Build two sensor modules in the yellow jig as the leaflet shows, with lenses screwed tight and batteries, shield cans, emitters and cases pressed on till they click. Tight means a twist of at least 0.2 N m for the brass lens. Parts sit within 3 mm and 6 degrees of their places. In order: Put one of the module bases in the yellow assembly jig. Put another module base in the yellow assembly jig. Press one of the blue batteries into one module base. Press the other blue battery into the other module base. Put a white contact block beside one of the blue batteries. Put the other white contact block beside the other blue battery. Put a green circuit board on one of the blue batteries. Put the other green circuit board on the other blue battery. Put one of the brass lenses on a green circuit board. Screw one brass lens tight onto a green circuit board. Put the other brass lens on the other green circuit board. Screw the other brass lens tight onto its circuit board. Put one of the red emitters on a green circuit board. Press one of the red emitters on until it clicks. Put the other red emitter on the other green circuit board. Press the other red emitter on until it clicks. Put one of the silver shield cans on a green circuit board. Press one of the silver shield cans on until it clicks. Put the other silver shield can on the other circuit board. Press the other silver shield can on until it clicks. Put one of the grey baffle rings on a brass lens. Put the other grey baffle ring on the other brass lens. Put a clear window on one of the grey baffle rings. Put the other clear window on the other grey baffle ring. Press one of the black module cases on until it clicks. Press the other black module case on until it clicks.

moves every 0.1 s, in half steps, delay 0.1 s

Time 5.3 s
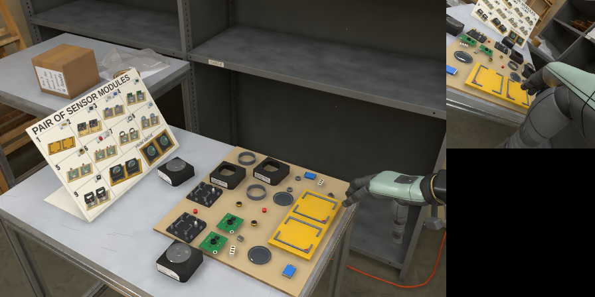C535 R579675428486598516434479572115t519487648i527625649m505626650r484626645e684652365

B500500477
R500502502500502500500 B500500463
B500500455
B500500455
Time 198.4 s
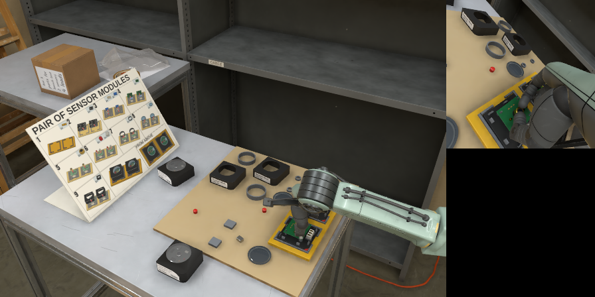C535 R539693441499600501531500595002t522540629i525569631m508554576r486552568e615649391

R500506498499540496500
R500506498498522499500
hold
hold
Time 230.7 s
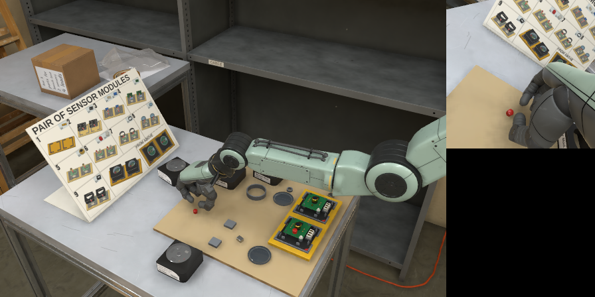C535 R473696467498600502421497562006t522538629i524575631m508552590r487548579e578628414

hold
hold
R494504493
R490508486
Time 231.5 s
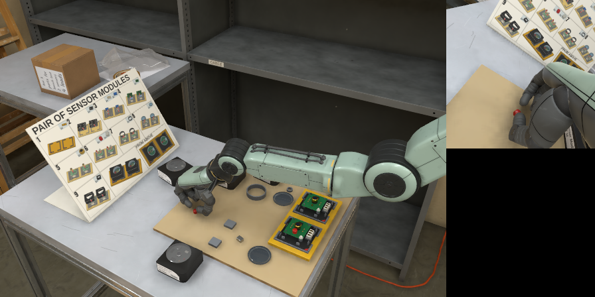C535 R472700465498600502421497562006t522538629i524575631m508552590r487548579e577628414

R500508502
hold
hold
Ri500498500
Rt500503500i500495500
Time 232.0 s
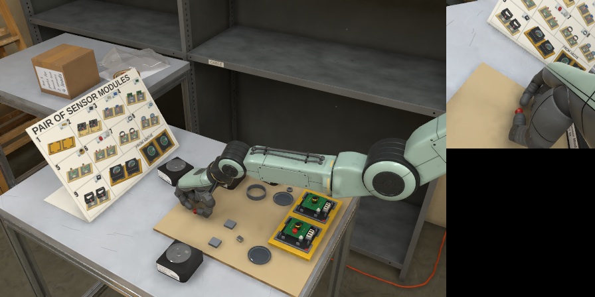C535 R472701465497600502421497562006t522538629i524575631m508552590r487548579e576627414

Rt500504500
Ri501495500
Rt500503500i501495500
Rt500503500i501495500
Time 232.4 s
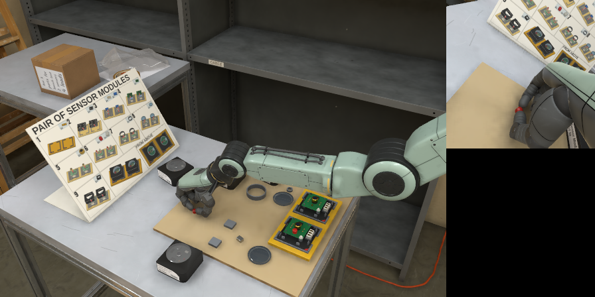C535 R472701465497600502421497562000t522542629i525569631m508552590r487548579e576627414

Rt500499499i500499499
Rt500502498i500498497m500500498r500500499
Ri500497497m500500496r500500497
Rt500504499i500496499r500500496
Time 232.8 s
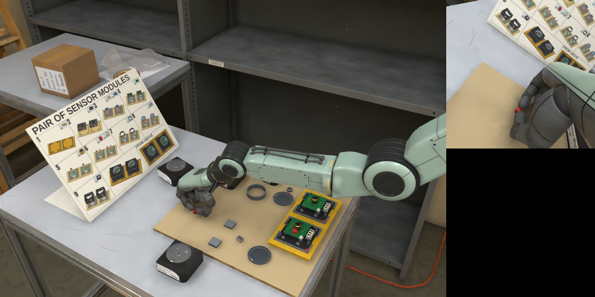C535 R472701465498600502421497562000t522542628i525568630m508552589r487548579e576627414

Rt501504499m500500496
Rm500500496r500500497
Rr500501497
Rm500500498
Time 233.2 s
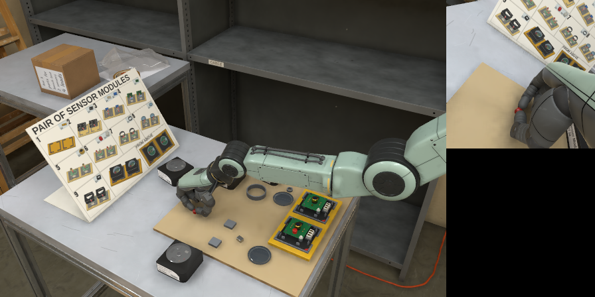C535 R472701465497600502421497562000t522542628i525567631m508552583r487548574e576627414

R500500500r500501498
R500492500
R502482500
R510466500
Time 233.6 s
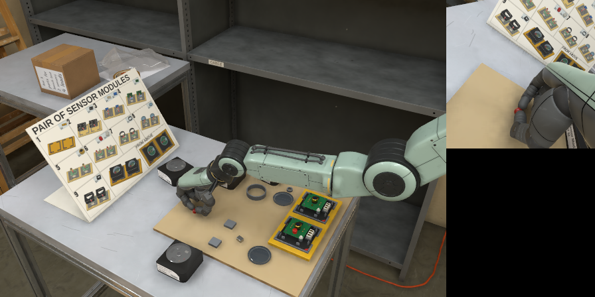C535 R472700465497600502421497562000t522542629i525567631m508552582r486550572e576627414

R524454498
R547458499
R567468498
R582480497t501505498i501496498m500501499
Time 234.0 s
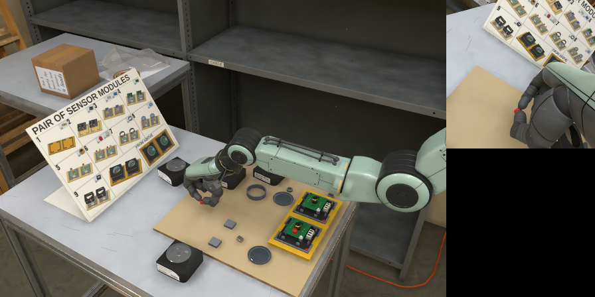C535 R479691465497600503422496562000t522542629i525567631m508552582r486550572e583633412

R592492498500502498500
R598500499
R598502497
R600502496500502498500
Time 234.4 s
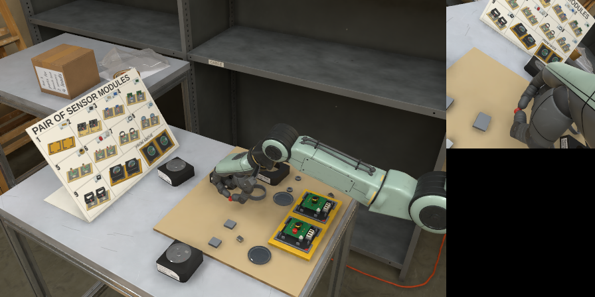C535 R500689464497600503422496562000t523542629i525567631m508553581r486550572e600643406

R600502498m500500498r500501499
R600502498
R598502499498502499500
R598502499
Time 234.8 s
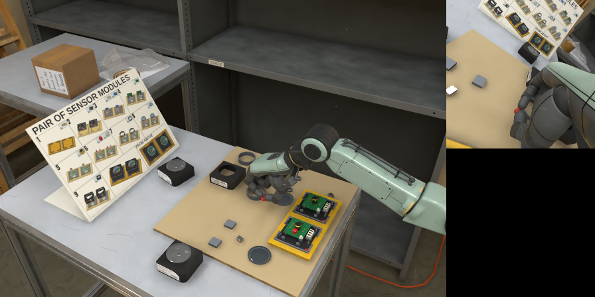C535 R524689463497600502423496564000t523542629i525567631m508553579r486551571e621650397

R598502499
R596502497
R590502497500502498500
R567504498
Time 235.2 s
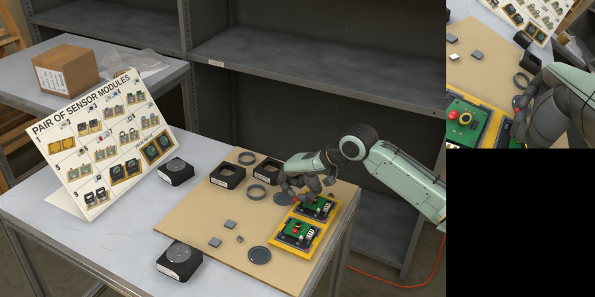C535 R543689463497600502423496564000t522542629i525567631m508553579r486551571e631651390

R543510500
R521514501
R506516501
R500512502
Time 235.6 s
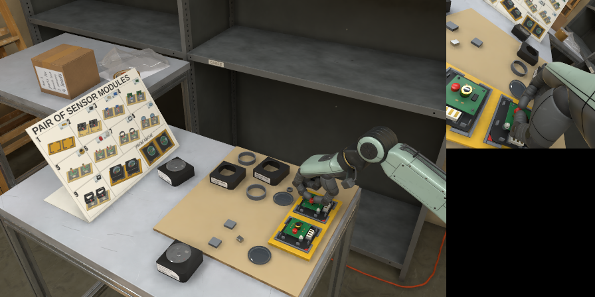C535 R551691462497600502424496564000t523542629i525567631m508553579r486551571e638652385

hold
hold
R502504500
R504508501
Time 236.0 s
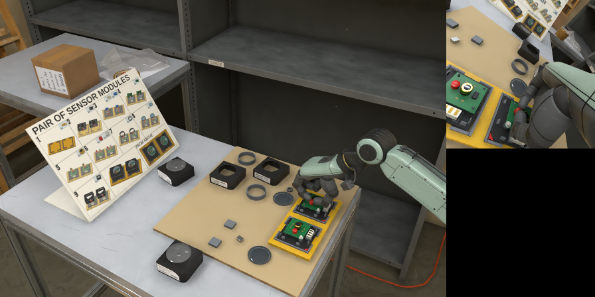C535 R551692463498600502424497564000t523542629i525567631m508553579r486551571e638652385

R504512501
R502510500
R501510498
R500508500t501505498i501495498m500500499r500500498
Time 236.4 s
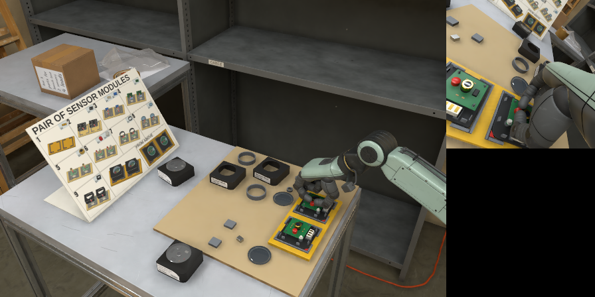C535 R552694463497600502424497564000t523543628i525567631m508553579r486551571e638651384

hold
hold
R502504500i500496498m500500499
R501502498t500501499i500498499m500501500
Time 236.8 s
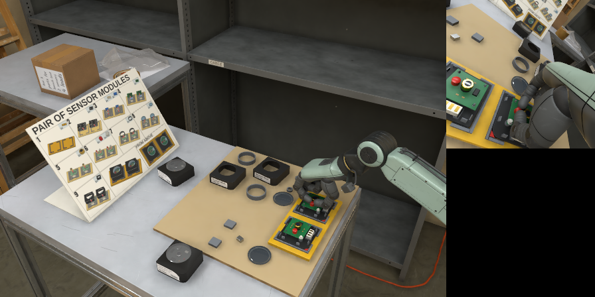C535 R552694463497600502424497564000t523543628i525567631m508553578r486551569e638652384

R501502498t500499500i500501500m500500501r500500501
R501500498m500500501
R500496498t500499500i500501500
R498492499t500498500i500501500
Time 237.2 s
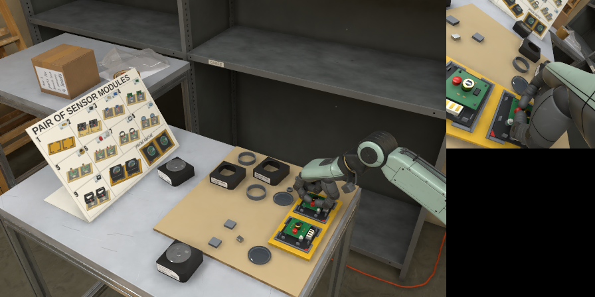C535 R552694462498600502424497564000t523542628i525568631m508553579r486551570e638652384

R498488499500500498500t500496500i500504500
R496490499i499505500m500499505r500499504
R496494501t500499501m500500507r500499506
Rm500499508r500499506
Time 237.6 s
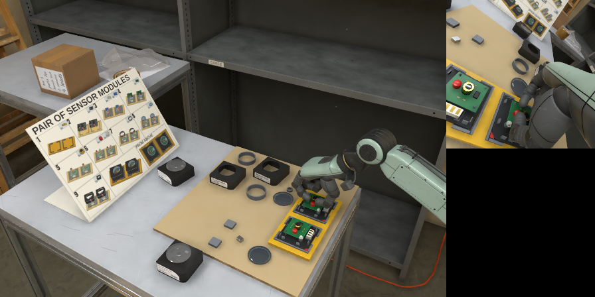C535 R551692462499600502424498565005t522538628i524573631m508553583r487550574e638652385

R500498500m500500506r500499505
Rm500500503r500499504
Rt500502500i500498500m500500502
Rt500505500i501494500
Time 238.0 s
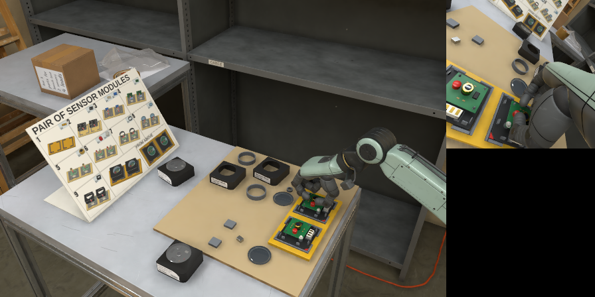C535 R551692462499600502424498564004t522539629i524573631m508552589r487548579e637652385

hold
Rt500504500i501494500
Rt500503500i501494500
Rt500503500
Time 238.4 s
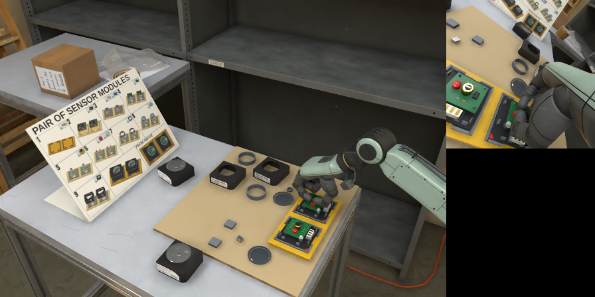C535 R551692462499600502424498564000t522544629i525566631m508552589r487548580e637652385

Rt500504499
Rt500504499
Rt500502498i500497498
Rt501505497i501494496m500499496r500500496
R500502500t500501499i500497498
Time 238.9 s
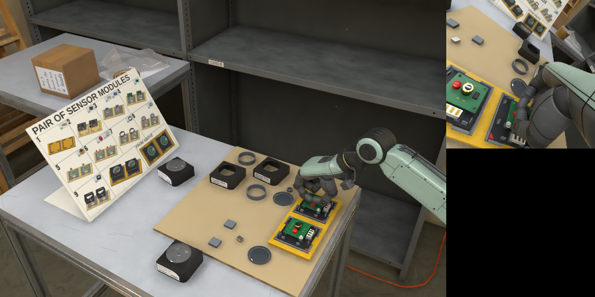C535 R551692462499600502424498564000t522548629i525563631m508552589r487548580e637652385

R500506500i500498499m500500496
R500510500m500500497r500500497
R500512500m500501497r500501497
R500514500
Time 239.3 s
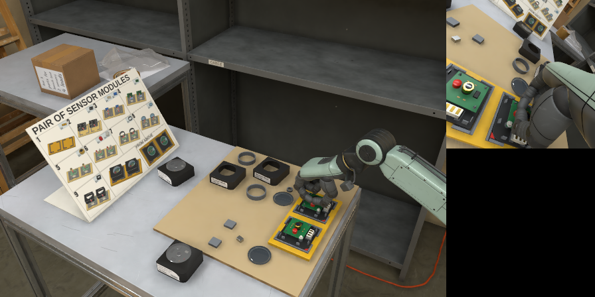C535 R551693462498600502424498564000t522547628i525562630m508552585r487548575e638652385

R502516500498500499500t502511494i502490494r500501500
R502518500t503521488i504481487m500500499r500501499
R500518500t505526484i505477483m500500497r500501497
R500514500m500500496
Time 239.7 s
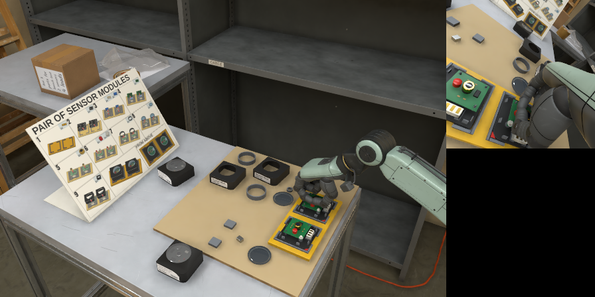C535 R551693462498600501424498564000t522548627i526560628m508553582r487550573e637651385

R500508500r500501497
R500502500m500501497r500501497
R500496500
R500490500t505525483m500501498
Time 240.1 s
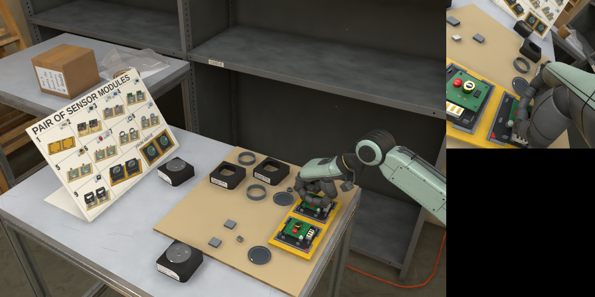C535 R551693462499600501424498564000t522548627i526561629m508553578r486551569e637652385

R500486500t505526482
R500488500i505477482
Rt505525483m500500499
Rt505523485i505479485
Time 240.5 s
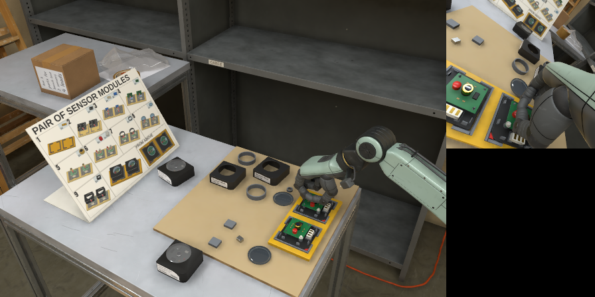C535 R551691462499600501424499564000t522549628i526561629m508554576r487551568e637652385

Rm499500500
Rt505522485i505480485m500500501
Rt504519488i504483488m500501499r500501499
Rt503515490i503487490m500501497r500501497
Rt503512492i503490493
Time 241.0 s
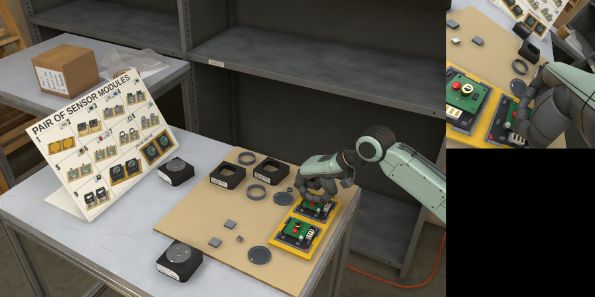C535 R551691462499600501424499564000t521549628i525561630m508554576r486552567e637652385

Rt502509493i502492494m500501497r500501497
R500498500t502508494i502494495
R502492501t501502497i501500498m500500502r500499502
R507488504500504500500t500492500i499511501m500497512r500498506
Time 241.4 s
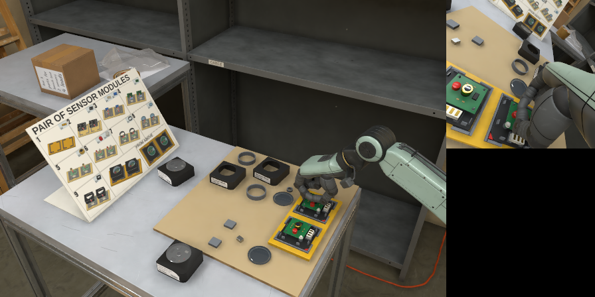C535 R551691462499600501424499564000t522548627i526561629m508556572r487552564e637652385

R518492516498510499500t500485502i498517503m500498512r500497511
R532496529497516495500i498515503r500498508
R545502542494522493500t500493501i499507501m500500507r500499507
R555512550492528492500t500499500i499501500m500499506r500499506
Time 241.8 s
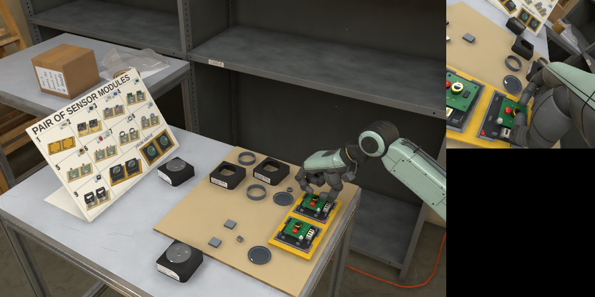C535 R556689466500600500428501570010t522536628i525577631m508553584r487549574e636652386

R556526552492528492500t500501500i499499500
R549532548494526493500t500502500
R535526533497520495500i500498500
R521518518497512497500
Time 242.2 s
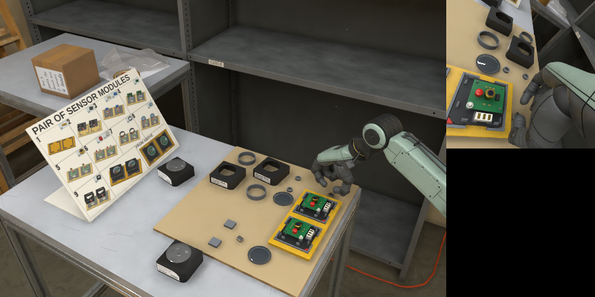C535 R568694476504600493444509583010t522535628i524578631m508552590r487548580e634651389

R510510508t500501500
hold
hold
Rt501501500i500499499
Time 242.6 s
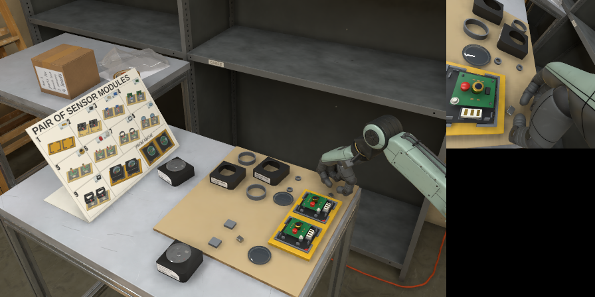C535 R571696478505599491449511585008t522537628i524576631m508552590r487548580e634651390

R493504496i500499500
R487508491t500501500
R490512492
R495514497
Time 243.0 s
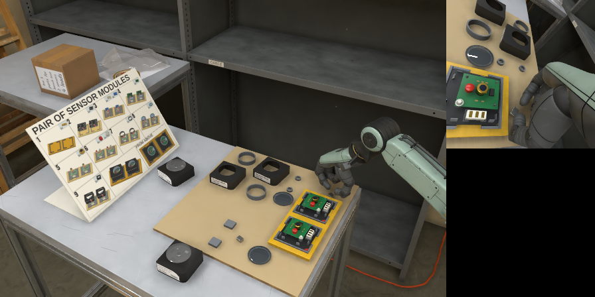C535 R569697477505599491449510585007t522538628i524575631m508552590r487548580e634651390

R500516500
R502514501
R500508500
hold
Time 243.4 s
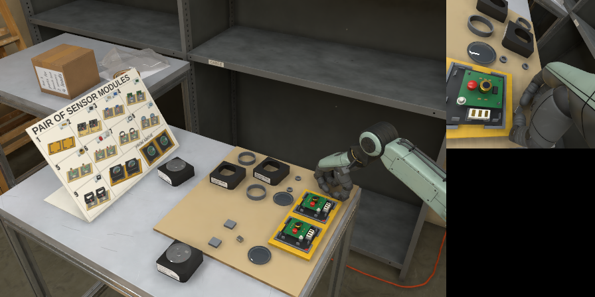C535 R569701477505599491449511585007t522538628i524575631m508552590r487548580e634651389

hold
hold
Rt500502500i500496500
Rt500503500i500495500
Rt500503500i500495500
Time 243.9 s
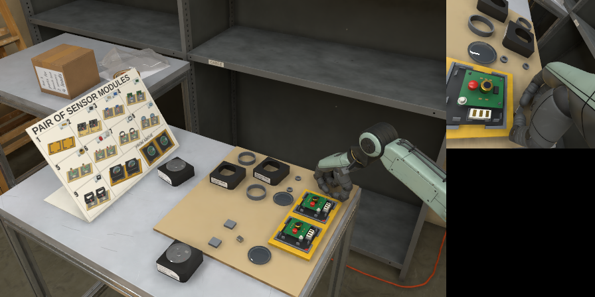C535 R569701477505599491449510585005t522539628i524573631m508552590r487548580e634651389

Rt500503500i501495500
Rt500499500i500499499
Rt501501499i501498498m500500499r500500499
Rt501504497i501496497m500500496r500500496
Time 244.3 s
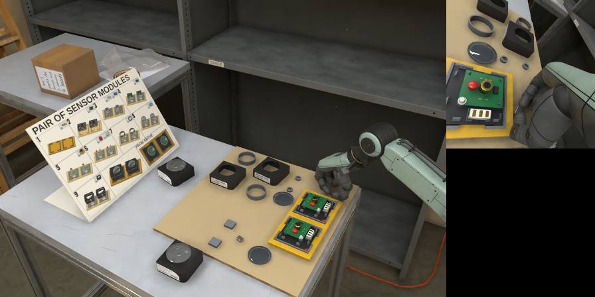C535 R569700477505599491449510585002t522540629i524570631m508552590r487548580e634651389

Rt501505497
Ri500496498m500500496r500500496
Rt501506498i501494498m500500496r500500497
Rm500500496r500500497
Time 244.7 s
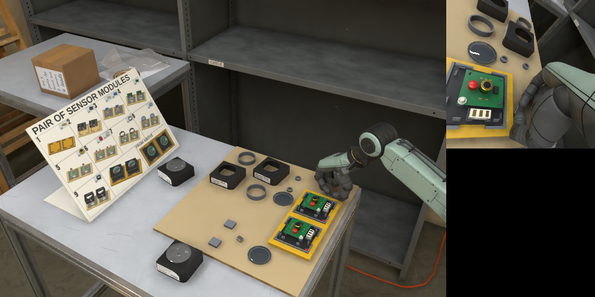C535 R569701477505599491449510585002t522540628i525569630m508552586r487548576e634651389

Rm500500496r500500497
Rm500500496r500501497
hold
Rm500500497r500501497
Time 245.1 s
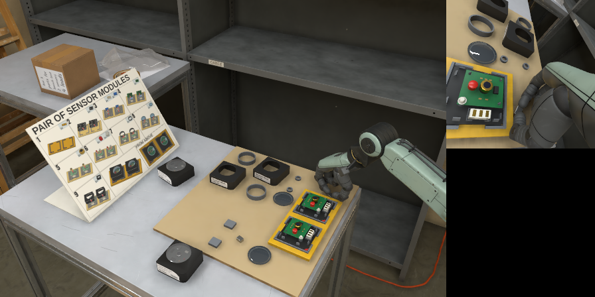C535 R569701477505599491449510585002t522539629i525569631m508552580r487549571e634651389

hold
Ri500495498m500501498r500501498
R500496500
R500486500t501507497m500501498r500502499
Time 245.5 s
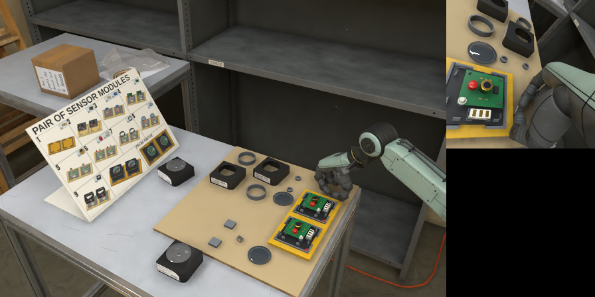C535 R569701477505599491449510585002t522539629i525569631m508553577r487550569e634651389

R498468499500496500500
R493450496500492500500
R486448491500484500500
R476458487500472500500
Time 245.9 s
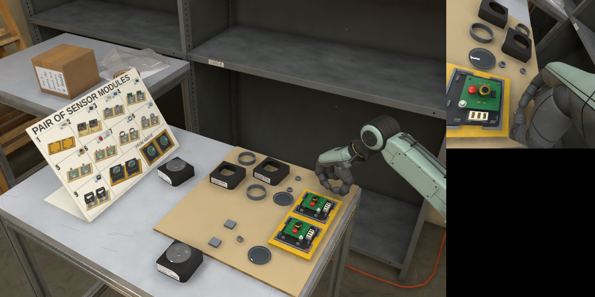C535 R568694477506599491446510584003t522540629i524569631m508554575r487552568e634651390

R471474482500466500500
R469488481498464500500
R469496483498464500500
R471500482500466500500
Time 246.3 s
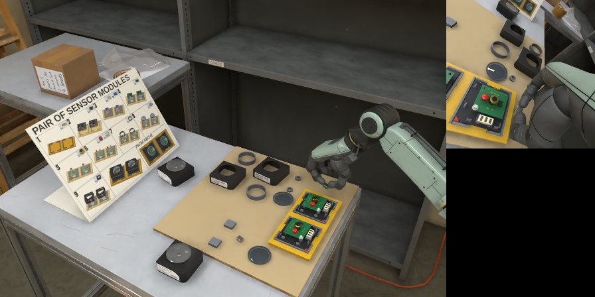C535 R562688473508599493428510568003t522540629i524569631m508554575r487552568e631651393

R475506483500472500500
R483514488498480500500
R490518494498488500500
R498520499
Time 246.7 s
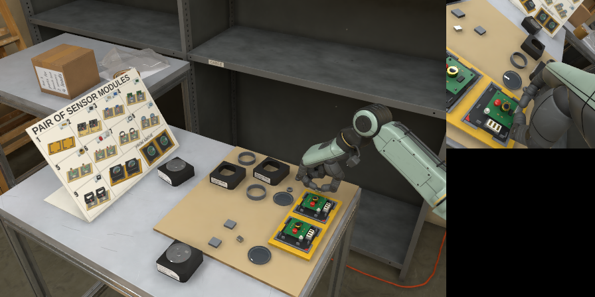C535 R557689470509599495415511551003t522540629i524569631m508554575r487552568e630651395

R500516500
hold
hold
hold
